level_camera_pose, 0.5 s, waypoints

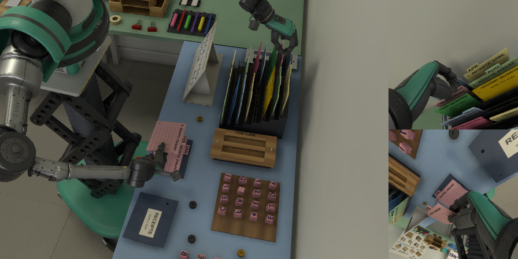R -99 1069 753, 19 13 97, 0 99 -13, 0, tips 15 38 124, 23 52 126, 6 53 125, -10 42 56, -22 42 51. L 307 931 1064, 14 99 -3, -97 15 20, 0, tips 16 -44 121, 23 -56 124, 6 -56 123, -10 -40 63, -21 -39 57. Base. Camera 1184, 0 79 61, 100 0 0
R475767438519513597500599487000t500500500i500500500m500500500r500500500l500500500 L577733516514599497403515520000t500500500i500500500m500500500r500500500l500500500 B500500500

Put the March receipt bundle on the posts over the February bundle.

R474768438519513597497599487000t502512496i498493497m499496498r500499501 L578734518517599497403517519011t499511504i501496502m500496503r500500503l500500503
